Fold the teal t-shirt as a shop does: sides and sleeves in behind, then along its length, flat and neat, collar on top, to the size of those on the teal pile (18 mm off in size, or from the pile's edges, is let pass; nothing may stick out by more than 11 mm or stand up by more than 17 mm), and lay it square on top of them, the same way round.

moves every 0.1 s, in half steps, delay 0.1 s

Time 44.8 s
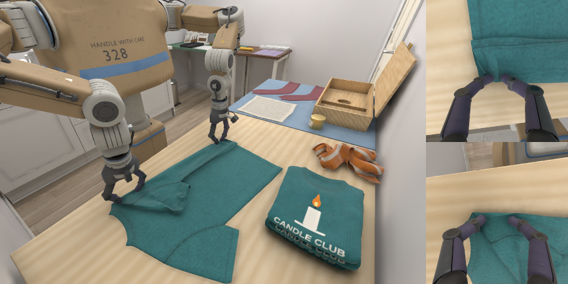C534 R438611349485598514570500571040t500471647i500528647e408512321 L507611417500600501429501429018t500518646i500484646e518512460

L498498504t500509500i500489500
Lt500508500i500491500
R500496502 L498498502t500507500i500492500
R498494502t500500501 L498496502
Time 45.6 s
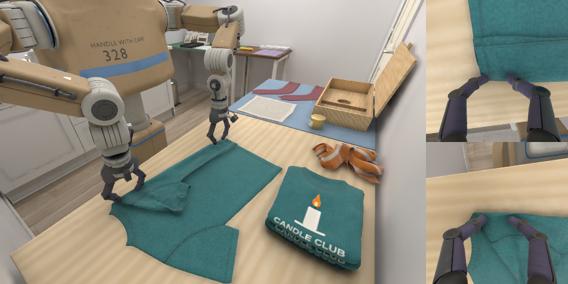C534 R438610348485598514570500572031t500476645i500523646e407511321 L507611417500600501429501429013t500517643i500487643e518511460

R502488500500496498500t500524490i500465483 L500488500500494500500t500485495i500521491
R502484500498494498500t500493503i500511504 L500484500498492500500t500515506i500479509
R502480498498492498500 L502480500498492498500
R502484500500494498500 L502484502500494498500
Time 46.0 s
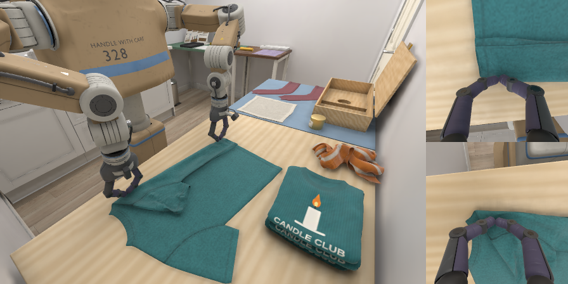C534 R438608348486598513567500574018t500480645i500515645e407509320 L507608417501600500433501426018t500520645i500485645e519510461

Ri500509502
hold
hold
R498508504e496528498 L500508504e500516500
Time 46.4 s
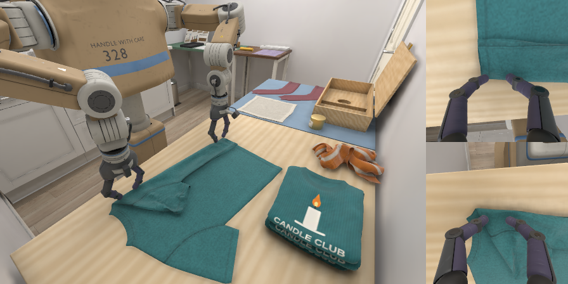C534 R438607348486598513566499575032t500476646i500524647e407509320 L507607417501600501434501425031t500524646i500477647e518509461

R498524504e492560498 L500524504e502536500
R498540502e492578498 L498540504e502550500
R500550502e494584500 L500550502e502558500
R498554502e496584500 L500560504e500564498
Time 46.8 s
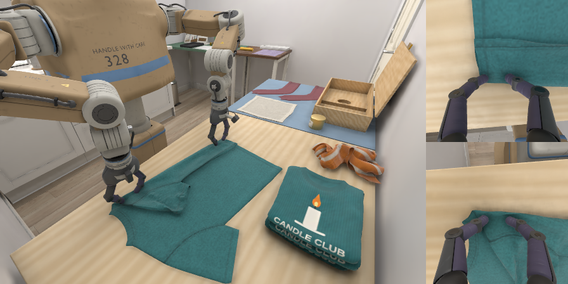C534 R438612348487598513566499575032t500475645i500524645e405521319 L507612416501600500434500425031t500522644i500475646e519516461

R498570500e496588502 L502576504i500501501e500574496
R506504496 L504504496500500502500t500503503e500500500
Ri500501503 L504502496500500500500i500501502
Lt500503502
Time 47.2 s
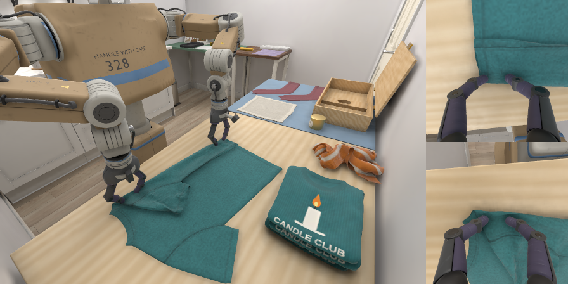C534 R439612347486598513566499575030t500476646i500523646e405523319 L508612416501600499434500425030t500523646i500476646e520517462

Rt500499501 L498506504i500500502
Ri500503502 Lt500504502
Rt500499501 B502500500
B509498500
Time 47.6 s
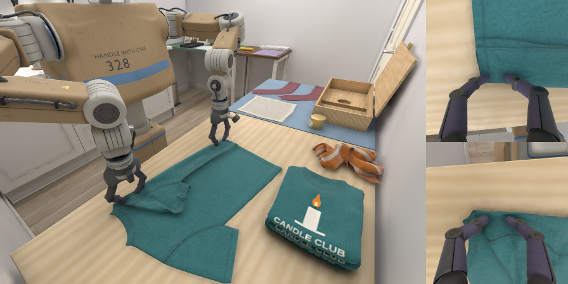C534 R439611347486598513566499575030t500476646i500522647e405522319 L508611416501600499434500425030t500524646i500477647e520517462

Ri500504502 Lt500504501i500498501 B518496500
Ri500504501 B527494500
B533494501
Li500497500 B536493501
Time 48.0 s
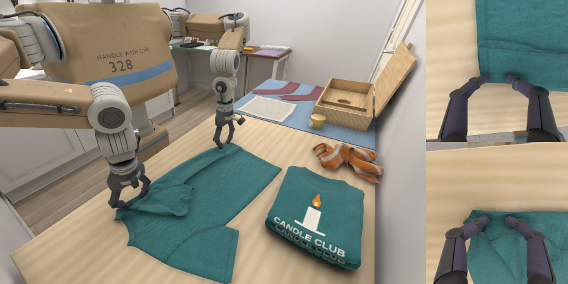C534 R446611340486598514566499575031t500476646i500524647e412522311 L514611408501600499434500425031t500525647i500478647e527517454

R500506500498500500500 Lt500502500 B534493500
Li500496501 B528494500
R496506502t500498500 B520496500
Lt500502501 B510498500
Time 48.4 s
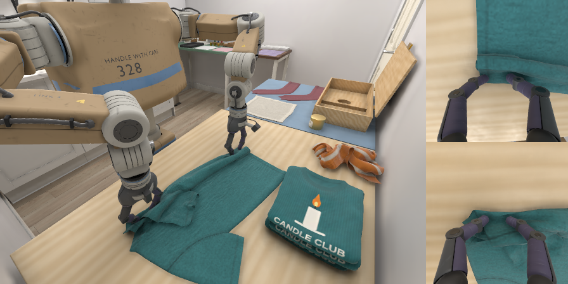C534 R455611331486598513566499575031t500476646i500524647e420522303 L523612399501600499434500425032t500525646i500477646e535516445

hold
Rt500497501
Lt500501501
Li500496501
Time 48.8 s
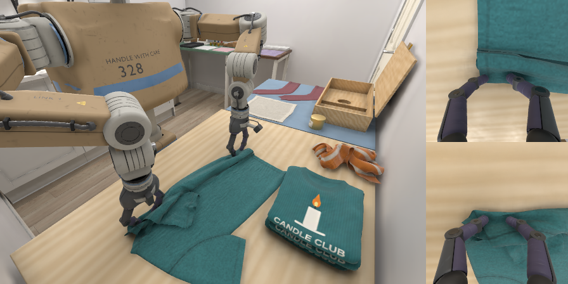C534 R456611330487598513566499575032t500476646i500524646e421522302 L524611399501600499434500425032t500525646i500476646e536517445

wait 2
R500498502500500500500 L500498502500500500500
hold
R498498502 L500498502
R498496502e502492500 Li500498501
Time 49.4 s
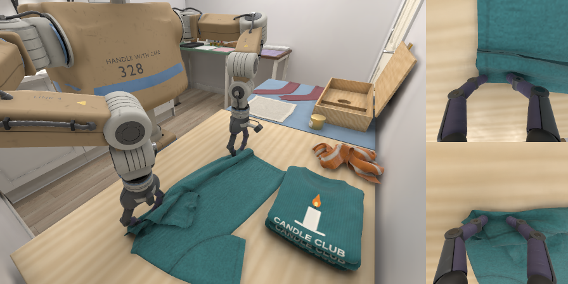C534 R456611330487598513566499575033t500475646i500525647e421522302 L524611399501600499434500425034t500525647i500475647e536516445

Re508494502
Lt500500499
Rt500499500i500501500 L498498502
R498500504 Li500499501
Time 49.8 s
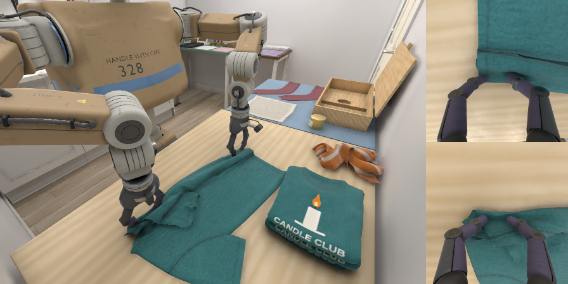C534 R456611330487598513566499575034t500474647i500525647e421521302 L524611398501600499434500425034t500525646i500475647e536516445

Rt500501500 B498501500
Lt500499500i500500501 B487503500
Ri500501500 Li500500499 B471505500
Ri500501500 B458508500
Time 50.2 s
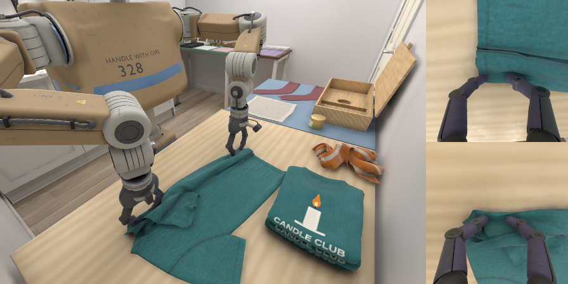C534 R452611334486598514566499575033t500475646i500525647e417521306 L520611402501600499434500425032t500524646i500476647e532516449

B453509500
Ri500499500 B455509500
Li500501500 B465507500
B481504500
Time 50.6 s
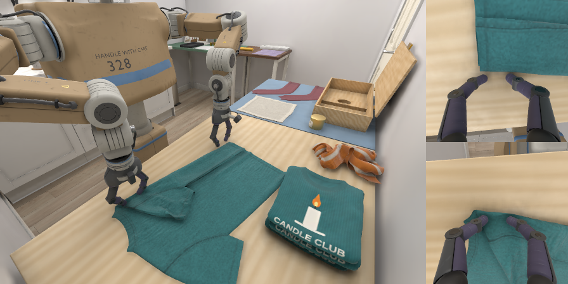C534 R439611348487598513566499575033t500475646i500525647e404521319 L507611416501600499434500425033t500524646i500475647e519516462

Rt500500499
hold
hold
hold
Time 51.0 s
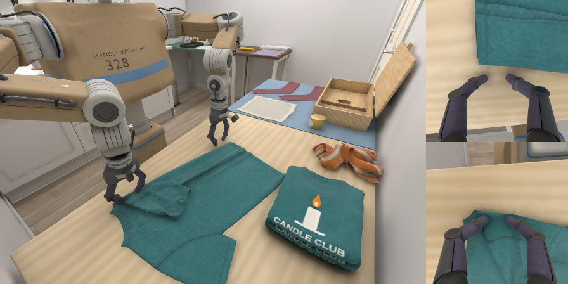C534 R439611348486598514566499575032t500475645i500524647e404521320 L507611416501600499434500425032t500524646i500476647e518516463

hold
hold
Rt500500501
hold
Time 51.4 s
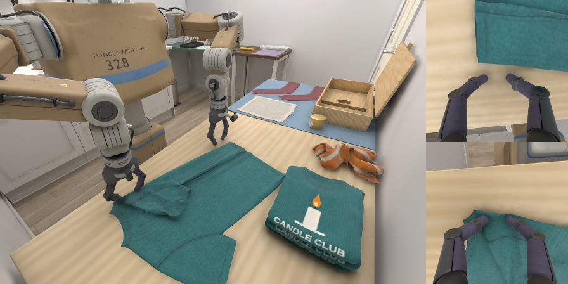C534 R438611348487598513566499575032t500475646i500524647e403521320 L506611417501600499434500425032t500524646i500476647e518516463

hold
hold
L500494502500502500500t500507500i500494500
L500488500500504500500
L500482498500506500500
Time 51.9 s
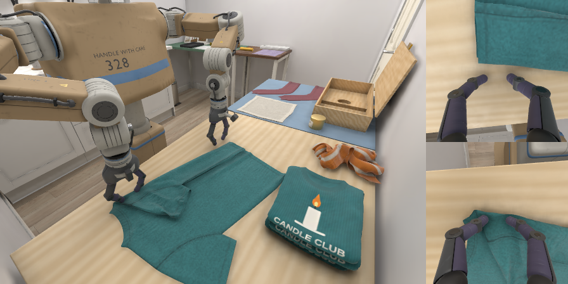C534 R438611348487598513566499575032t500476646i500524647e403521320 L506610416501600499433500426041t500529646i500472647e518515463

L500478498502508502500
L502478494502510502500i500499500
L507482490500510500500
L511488483500510500500
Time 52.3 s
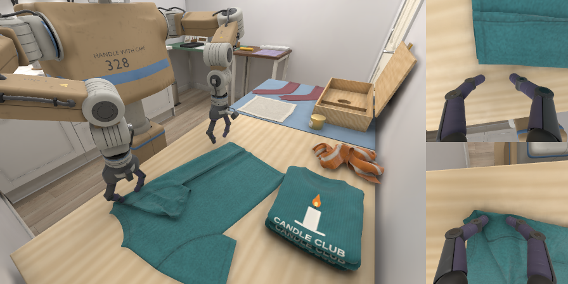C534 R438611348487598513566499575032t500476646i500524647e403521320 L507606415500600500428500431045t500531646i500470647e518513462

L515496477500508500500
L518498473500508500500
L516498475500506500500
L511502483500504500500
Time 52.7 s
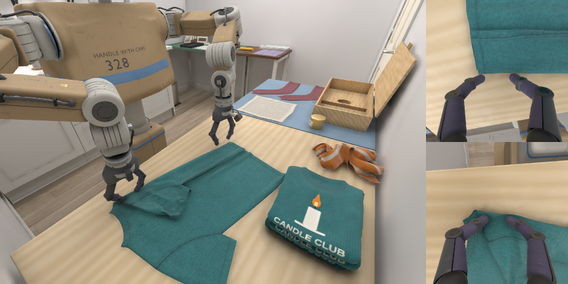C534 R438611348487598513566499575032t500476646i500524647e403521320 L511606409500600500424500435045t500531646i500470647e514512457

L504510494500504500500
L500514498
Rt500500499 L498516500
L500514502
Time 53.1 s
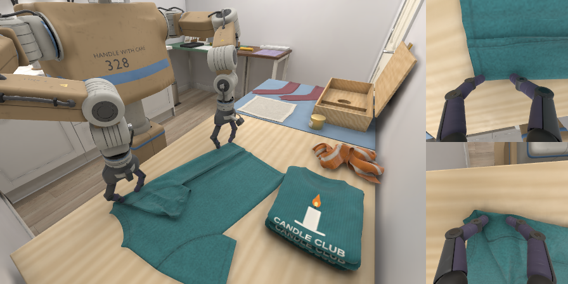C534 R438611348487598513566499575032t500476646i500524647e403521320 L511609407500600500423500436045t500531646i500470647e513514455

L500510504
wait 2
Rt500499501 L498498502
hold
Ri500501500
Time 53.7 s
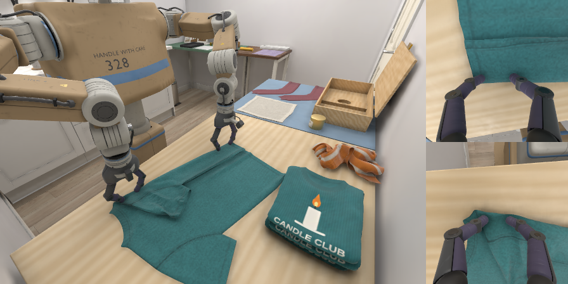C534 R438611348487598513566499575032t500475646i500524647e403521320 L511611407500600500423500436045t500531646i500470647e513516455

L500498504
L500500504
R498500504t500499500 L500502504
hold
L498502504
